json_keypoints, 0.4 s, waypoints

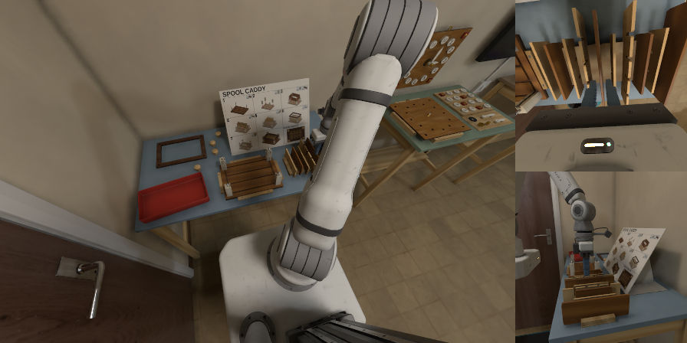R 448 -273 105, 0 0 -100, 0 -100 0, 17. Base. Camera -7 132 738, 54 -15 -83, -26 -97 0
{"arm": {"points": [448.3, -272.7, 224.9, 448.3, -254.3, 104.9, 448.1, -290.9, 104.9]}, "base": [0.0, 0.0, 0.000]}

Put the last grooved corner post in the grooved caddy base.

{"arm": {"points": [449.4, -272.3, 184.0, 449.4, -253.9, 64.1, 449.3, -290.5, 64.0]}}
